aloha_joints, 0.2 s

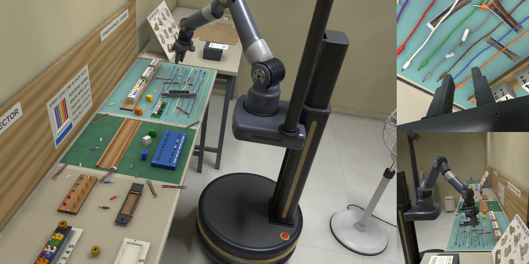R joints 39 51 73 1 42 -8, 516 -363 99, 20 -15 -97, 52 86 -3, 27. Torso joints 516. Base. Camera 172 1387 922, 9 -80 -59, -98 -17 8
[0.674, 0.882, 1.272, 0.009, 0.735, -0.142, 0.25, 0.516, 0.000, 0.000, 0.000]

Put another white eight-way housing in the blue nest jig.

[0.722, 0.968, 1.173, 0.051, 0.739, -0.224, 0.25, 0.517, 0.000, 0.000, 0.000]
